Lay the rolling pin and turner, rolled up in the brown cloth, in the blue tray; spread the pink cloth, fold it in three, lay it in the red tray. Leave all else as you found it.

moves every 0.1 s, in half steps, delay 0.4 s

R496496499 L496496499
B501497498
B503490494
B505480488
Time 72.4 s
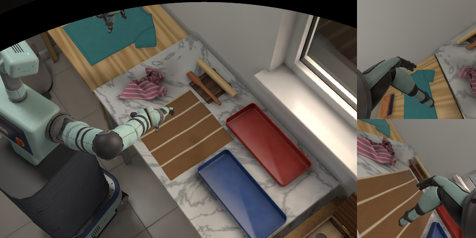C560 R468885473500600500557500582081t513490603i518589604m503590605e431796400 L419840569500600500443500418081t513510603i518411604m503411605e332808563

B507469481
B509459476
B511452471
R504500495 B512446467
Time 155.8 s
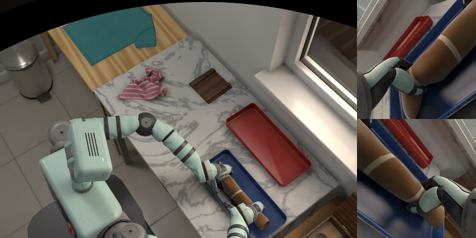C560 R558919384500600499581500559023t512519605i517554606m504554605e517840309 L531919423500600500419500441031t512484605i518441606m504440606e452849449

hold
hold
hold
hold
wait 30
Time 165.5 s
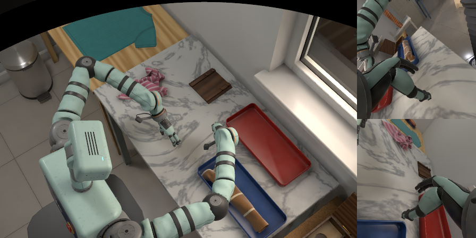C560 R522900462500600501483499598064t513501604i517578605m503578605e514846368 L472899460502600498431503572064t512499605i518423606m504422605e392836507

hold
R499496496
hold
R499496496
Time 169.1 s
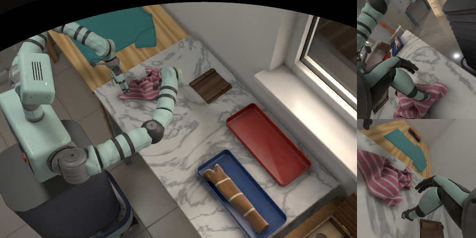C560 R468900534500600503475497597064t513501604i517578605m503578605e459849440 L417901528502600498440503580064t512499605i518423606m504422605e338838574

R492562512t500506501i500495501m500498500 L485562508
R492578512t500502500i500496500 L488578507i500503500
R496576505t500504500i500497500 L493576502t500495500i499503500m500502500
R498558499t500510500i500493500m500497500 L496556499502500501500t500499500i500501500m500501500
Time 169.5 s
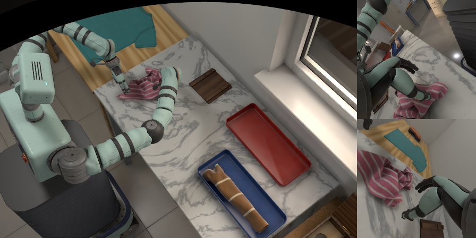C560 R468901534500600503475497597064t513501604i517578605m503578605e459849440 L417901528502600498440503580064t512499605i518423606m504422605e338838574

R497532495t500501500i500499500m500499500 L499532498
R498512493t500498500i500502500m500498500 L499512496t500502500
Rm500499500
Rt500495499
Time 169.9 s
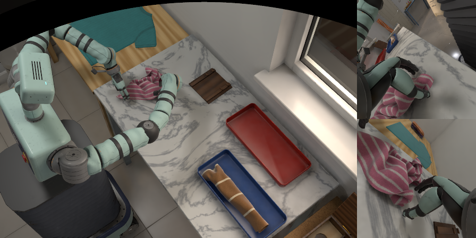C560 R467918537499600502475498597056t513506605i517573605m503576605e454859445 L414918530502600497440503580055t512494605i518427605m504426605e338847574

Rt500495499
Rt500500499i500497500m500497500 Lt501499500i500503500m500503500
Rt500505500i500495500m500495500 Lt501496500i500505500m500505500
R499498498t500506501i500495500m500495500 Li500506500m500505500
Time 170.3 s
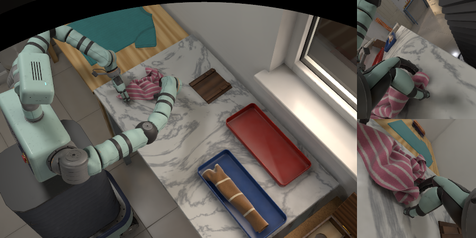C560 R467921536500600502475498597053t513509605i517573605m503574605e452862446 L414921530502600498440502580056t512494605i518426605m504426605e339850573

Ri500495500m500495500 Lt501496500i500505500m500505500
Ri500495500m500495500 Lt501496500i500505500m500505500
Ri500495500m500495500 Lt501495500i500505500m500505500
Rt500504500i500495500m500495500 Li500505500m500505500
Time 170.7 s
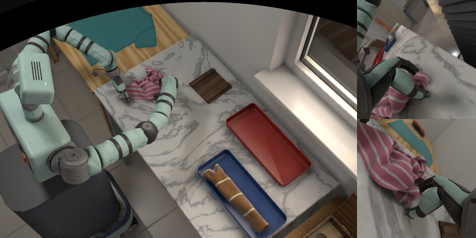C560 R467921536500600502475498597050t513508604i517570605m504570605e452862446 L415921530501600499440502580052t512494605i518430605m504430605e339850573

Ri500495500m500495500 Li500505500m500505500
Ri500495500m500495500 Lt501495500i500505500m500505500
Rt499499500i500495500m500495500 Li500505500m500505500
Ri500495500m500495500 Lt500494500i500505500m500505500
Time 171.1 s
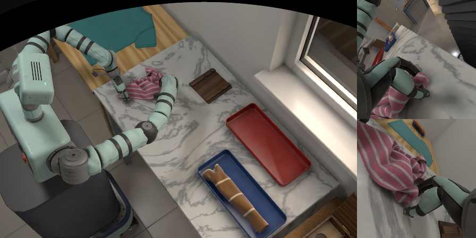C560 R467921536500600502475498597043t513509605i517564605m504564605e452862446 L414921530501600499440502580044t512493605i518436605m504436605e339850573

Ri500495500m500495500 Lt500494500i500505500m500505500
Ri500495500m500495500 Lt500494500i500505500m500505500
Ri500495500m500495500 Lt500494500i500505500m500505500
Ri500495500m500495500 Lt500493500i500505500m500505500
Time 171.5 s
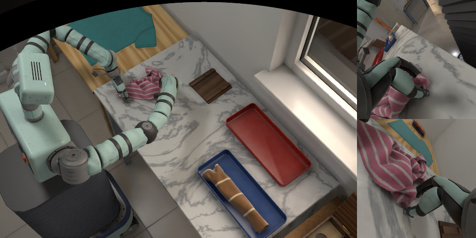C560 R467921537500600502475498597038t513508605i517558605m504558605e452862446 L414921530501600499440502580037t512492604i518442605m504442605e339850573

Ri500495500m500495500 Li500505500m500505500
Ri500494500m500495500 Lt501492500i500505500m500505500
Ri500494500m500495500 Lt501492500i500505500m500505500
Ri500494500m500495500 Lt501491500i500506500m500505500
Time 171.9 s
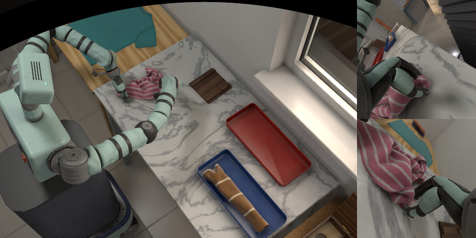C560 R467921537500600502475498597032t513508605i517552605m504552605e452862446 L414921530501600499440502580029t512490605i518448605m504448605e339850573

Ri500494499m500494500 Lt500491500i500506500m500505500
Ri500494498m500494499 Lt500490500i500506499m500505500
Ri500495499m500494500 Lt500489499i500506498m500505500
Rt500511499i500497499m500498499 Lt500489499m500505500
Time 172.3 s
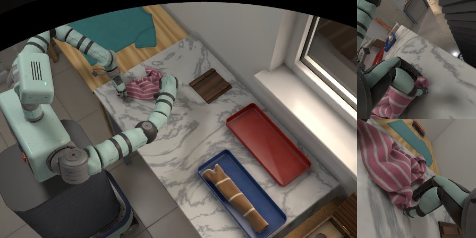C560 R467921537500600502475498597026t513508605i517545606m504546606e452862446 L414921530501600499440502580020t512486605i518454606m504454605e339850573

Rt501518498i499493497m500497498 Lt500489499
Rt501525496i499490495m500495497 Lt500490499
Rt501521496i499492496m500494498 Lt501490499
hold
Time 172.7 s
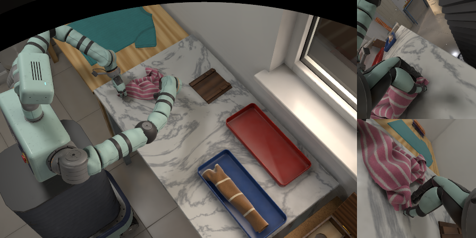C560 R467921537500600502475498597019t513508605i517539605m504539606e452862446 L414921530501600499440502580006t512479605i518461604m504460606e339850573

Rt501515497 Lt501488497i498505498m500503498
Rt501514496 Lt502482495i498509496m500505497
Rt501515496 Lt503478492i498513494m500506496
Li498512494
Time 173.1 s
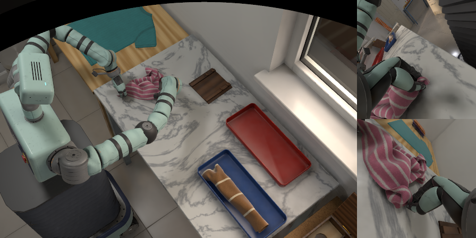C560 R467921537500600502475498597000t513522604i517532602m503534603e452862446 L414921530501600499440502580002t512475606i519460605m504462606e339850573

hold
hold
hold
R499476498 L499480498
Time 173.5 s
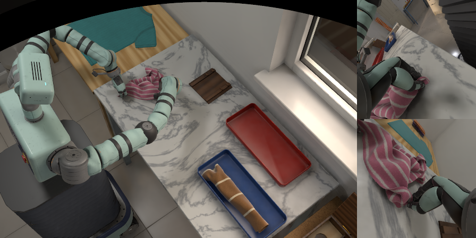C560 R467921537500600502475498597000t513524604i517534602m504533602e452862446 L415921530502600499440502580000t512472605i518461605m502462605e339850573

R499456498 L499458498
R499444496 L499446498e495468503
R497442495 L499442498e498466501
R497444495 L499444496e498472501
R497452495e506472502 L499452496e498478501
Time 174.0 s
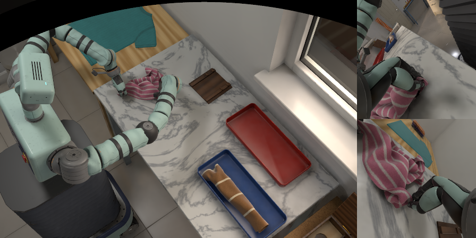C560 R467918537500600503475497597000t512525604i517534603m504533603e453861446 L414918530501600498440502580000t512471605i518461604m502462605e338849574

R499472496e501482504 L501472498
R499488498e496496505
R499498498e496504505
hold
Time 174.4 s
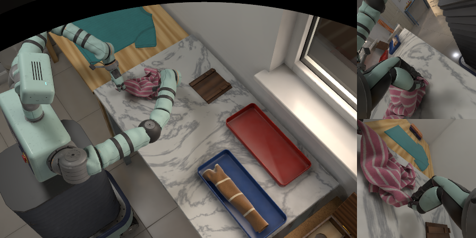C560 R467907537500600503475497597000t512525604i517534603m504533603e456855444 L414907530502600498440502580000t512471605i518461604m502462605e337842574

hold
hold
R507480490502510499500 L510480503503500497500
R517462484506522495500 L524462511504498495500
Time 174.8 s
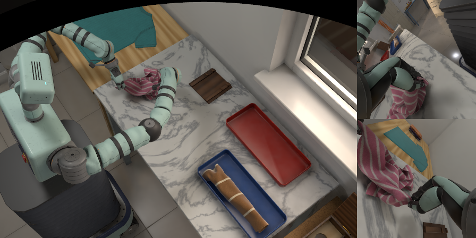C560 R467905537500600503475497597000t512525604i517534603m504533603e457852443 L415905530502600498440502580000t512471605i518461604m502462605e336840574

R523450480506528493500 L533450516506496493500
R526444476506532493500 L536444519509496492500
R528442477508534494500 L536442521509496490500
R525442478509534492500 L536444521509496490500
R525444478508534494500 L536444519507496492500
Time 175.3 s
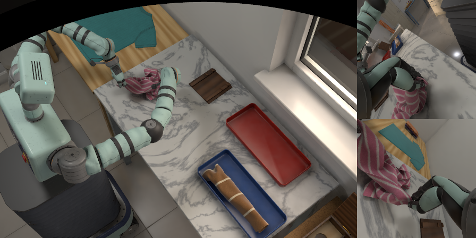C560 R469901536502600504483496598000t512525604i517534603m504533603e459849440 L417901531503600500440503580000t512471605i518461604m502462605e337838574

R526444476507536496500e504448480 L538444520507494492500
R526446474507536496500e501452482 L538446520507494492500
R525448472509536497500e501460475 L536448519505492491500
R523450471511534499500e500466477 L536450519503490490500
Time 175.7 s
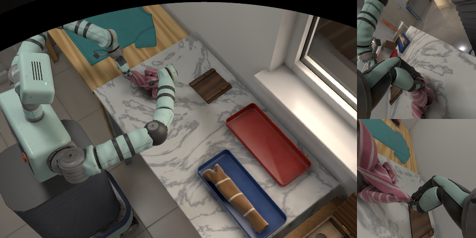C560 R476889531509599509507490599000t512526604i517535603m504533603e464837432 L425889537510599506437502578000t512471605i518461604m502462605e339834573

R521452471513534500500 L534454518503490490500
R522454469513534500500 L535454517503490490500
R524454469512534501500 L537454517503488490500
R524456469512534501500 L536454519503488490500e524480490
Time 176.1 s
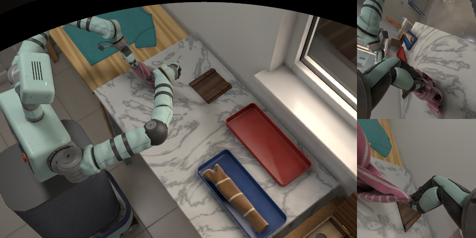C560 R482878526515598512533483593000t512526603i517535603m504533603e465826426 L434878542515598510434502575000t512471605i518461604m502462605e343830572

R522456469512534501500 L537454517502488492500
R522454469511534499500 L535454517502488492500
R521452471511534499500 L534452518503490490500
R521454471512534501500 L534454518503490490500
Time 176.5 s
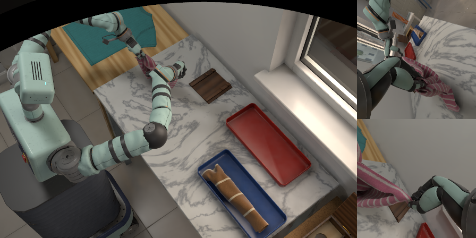C560 R487868520518597517556475579000t512526603i517535603m504533603e465820420 L442868546521597513428506569000t512471605i518461604m502462605e346827571

R521454471512534501500 L534454518503488490500
R524456469511536499500 L535454517503488490500
R524454469511536499500 L537454517503488490500
R523454471513534500500e491478503 L536454519503488490500
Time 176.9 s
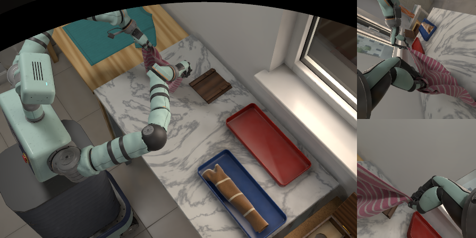C560 R493859514523595521574469560000t512526603i517535603m504533603e464816416 L451859551525595516423509563000t512471605i518461604m502462605e351823569

R526452474513532498500e490478505 L537452523503488488500
R536452484512528495500e492486514 L542454529502486486500
R547454495511520493500 L546456536503484484500
R550462508509512490500 L542462542503484484500
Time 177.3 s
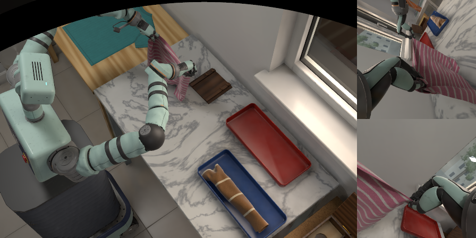C560 R498849508528593523587465535000t512526603i517535603m504533603e463811414 L459849555529593520419513557000t512471605i518461604m502462605e356820566

R548470514507504490500 L534470539504484487500
R529484508 L517484526
L503492511t503483494
R502496492
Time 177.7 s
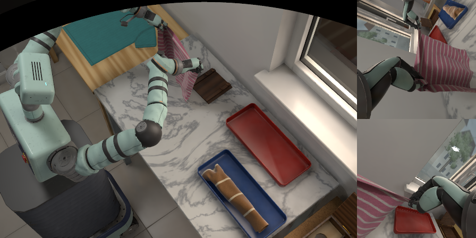C560 R506839506535590525591461513000t513528603i517534603m504532602e461807416 L469839561536590524415521549000t512470604i518461604m502460606e363818562

L493496504501498498500
hold
Rt500512496
hold
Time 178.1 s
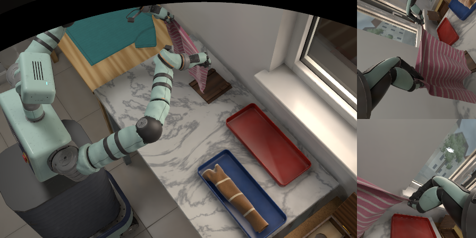C560 R513836509539588528590457510000t514527603i517536603m504532602e461808419 L475836566539588527414525544000t511469604i518461604m501458607e367818559

hold
hold
hold
hold
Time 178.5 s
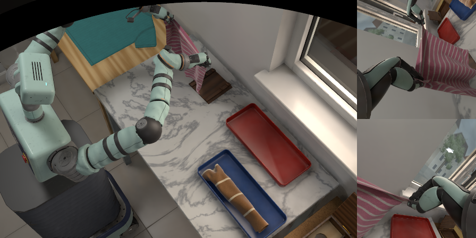C560 R513835508540587528589456510000t514526604i517536603m504532602e461808419 L475835566540588527414526544000t510468604i518461604m501458607e367818560

hold
hold
hold
hold
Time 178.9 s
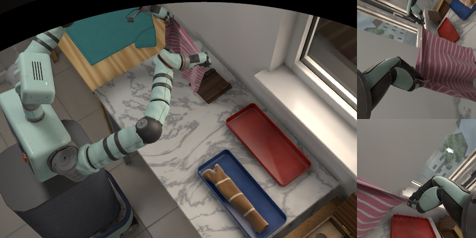C560 R513835509540587528589456510000t515526604i518536603m504532602e461808419 L475835566540588527414526544000t510468604i518461604m501458607e367818560

hold
hold
hold
hold
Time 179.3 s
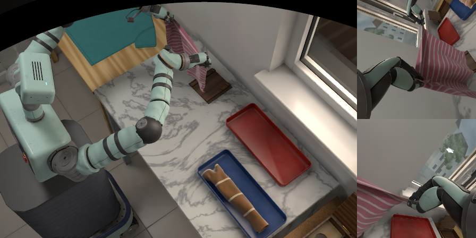C560 R513835509540587528589456510000t515526604i518536603m504532602e461808419 L475835566540588527414526544000t510468604i518461604m501458607e367818560

hold
hold
hold
hold
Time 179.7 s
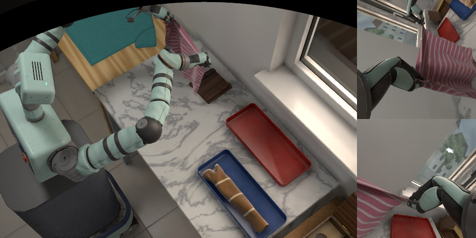C560 R513835509540587528589456510000t515526604i517536603m504532602e461808419 L475835566540588527414526544000t510468604i518461604m501458607e367818560

hold
hold
R491526489498500499500 L483526501
R478554481496500501500 L470554497501500502500e470514523
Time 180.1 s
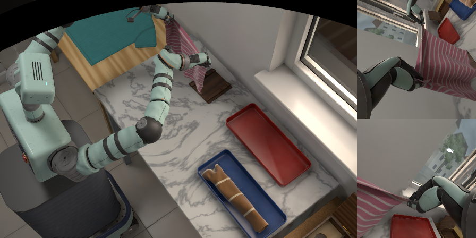C560 R513835509540587528589456510000t515526604i518536603m504532602e461808419 L475835566540588527414526544000t510468604i518461604m501458607e367818560

R463566468494498505500 L452566486502508509500
R448564458493500508500 L438564471502516513500
R438564450491500510500e505500470 L430564463504522516500
R434564447491500510500 L426564460503524518500
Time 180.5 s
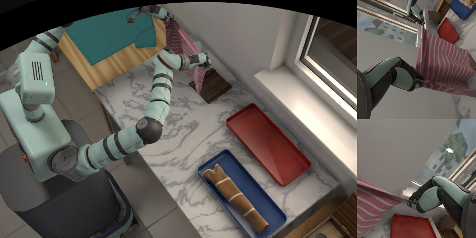C560 R512837508540587528589456510000t515526604i518536603m504532602e461809419 L474837566540588527414526544000t510468604i518461604m501458607e365819561

R438564450490500512500 L431566459501526519500
R440568455490500514500 L437568459501526519500
R443570460490498514500 L441568460499524518500
R447570461490498514500 L442570462498522520500e487524509
